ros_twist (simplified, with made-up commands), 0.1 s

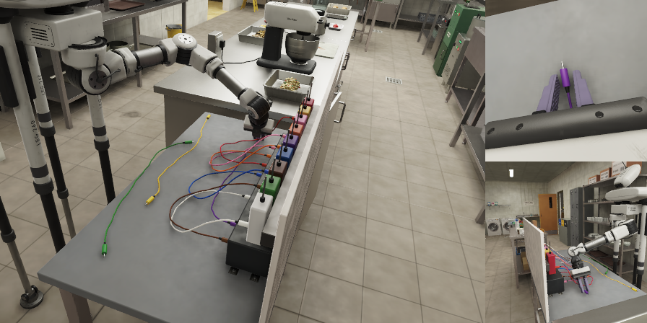R 727 365 16, -5 56 -82, 100 8 -1, 23. Base. Camera 1002 -885 717, -22 81 -55, 95 31 9

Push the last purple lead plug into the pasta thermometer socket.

twist: {linear: {x: 0.000, y: 0.000, z: 0.000}, angular: {x: 0.00, y: 0.00, z: 0.00}}
gripper: {position: 0.003}
cmd_vel: {linear: {x: 0.000, y: 0.000}, angular: {z: 0.00}}
